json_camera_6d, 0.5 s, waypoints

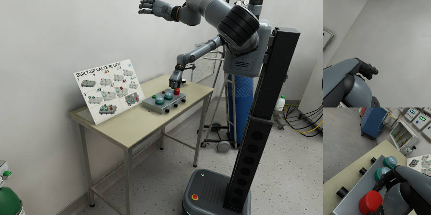R 99 -122 1448, -5 88 47, -53 38 -76, 26, tips 17 15 123, 26 70 125, 6 44 74, -13 41 66. L -40 -469 996, -44 -24 86, 86 16 49, 96, tips 17 13 122, 29 -106 123, 6 -107 125, -18 -107 121. Base. Camera 1493, 5 -88 -47
{"right": {"position": [0.099, -0.122, 1.448], "rotation": [0.848, 0.284, -0.448, -0.529, 0.379, -0.759], "gripper": 0.026, "thumb": [0.017, 0.015, 0.123], "index": [0.026, 0.070, 0.125], "middle": [0.006, 0.044, 0.074], "ring": [-0.013, 0.041, 0.066]}, "left": {"position": [-0.040, -0.469, 0.996], "rotation": [0.257, -0.957, -0.136, 0.859, 0.162, 0.486], "gripper": 0.096, "thumb": [0.017, 0.013, 0.122], "index": [0.029, -0.106, 0.123], "middle": [0.006, -0.107, 0.125], "ring": [-0.018, -0.107, 0.121]}, "base": [0.000, 0.000, 0.000]}

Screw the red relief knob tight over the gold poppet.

{"right": {"position": [0.099, -0.122, 1.449], "rotation": [0.594, 0.401, -0.698, -0.803, 0.247, -0.542], "gripper": 0.006, "thumb": [0.020, 0.054, 0.113], "index": [0.022, 0.035, 0.109], "middle": [0.006, 0.044, 0.072], "ring": [-0.013, 0.041, 0.064]}, "left": {"position": [-0.040, -0.469, 0.996], "rotation": [0.257, -0.957, -0.136, 0.859, 0.161, 0.486], "gripper": 0.096, "thumb": [0.017, 0.013, 0.122], "index": [0.029, -0.106, 0.124], "middle": [0.006, -0.107, 0.125], "ring": [-0.018, -0.107, 0.121]}, "base": [0.000, 0.000, 0.000]}
